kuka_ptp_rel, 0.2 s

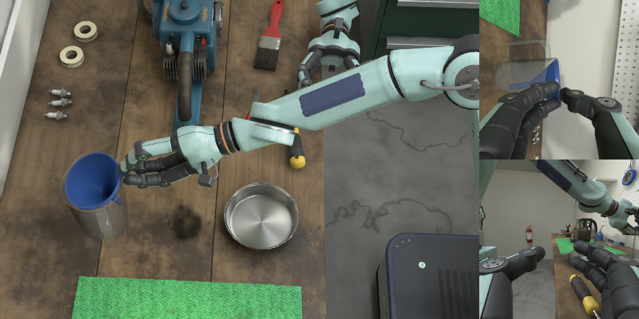R joints 40 45 14 110 -93 -97 147, 517 -164 777, 9 99 12, 100 -8 -3, 45, tips 0 -35 177, 15 33 178, -15 33 178. L joints -51 67 -54 83 -123 18 -25, 896 68 834, 93 19 -32, 30 12 95, 0, tips 0 11 176, 15 -9 177, -15 -9 177. Torso joints 505. Camera 659 766 1999, 3 -53 -85, -100 -5 0

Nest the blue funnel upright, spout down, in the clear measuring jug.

R: GRIP(45.8)
L: PTP_REL {A1 -0.06, A2 0.05, A3 -0.11, A4 -0.08, A5 0.30, A6 -0.14, A7 -0.16}
